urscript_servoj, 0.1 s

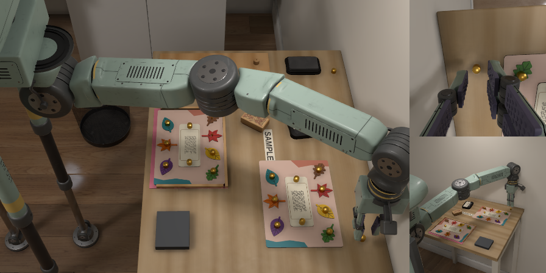R joints 6 101 94 34 81 95 54, 878 -273 53, 2 -1 -100, -100 5 -2, 24. Torso joints 568. Base. Camera 547 -791 1016, 0 61 -79, 100 0 0
servoj([0.0975, 1.7653, 1.6430, 0.5879, 1.4070, 1.6658, 0.9341])
rq_move(204)
set_torso([0.568])
set_base([0.000, 0.000, 0.0000])

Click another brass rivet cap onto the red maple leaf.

servoj([0.0877, 1.7579, 1.6473, 0.6099, 1.4142, 1.6460, 0.9240])
set_base([0.000, 0.000, 0.0003])
